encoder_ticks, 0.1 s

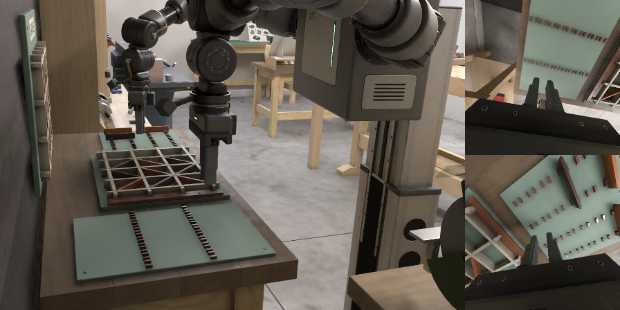R joints 101 43 -122 93 -66 7 -29, 538 -371 55, -1 0 -100, -20 -98 0, 18. L joints 112 41 -115 126 -72 7 0, 435 272 136, 0 0 -100, 12 -99 0, 15. Torso joints 792. Camera 574 1086 437, -21 -93 -30, -98 21 4
3201,2537,665,3108,1298,2133,1719,18,3317,2512,737,3481,1232,2126,2046,15,792

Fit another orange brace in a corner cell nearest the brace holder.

3205,2550,632,2995,1312,2176,1523,18,3317,2511,737,3481,1232,2126,2047,15,792
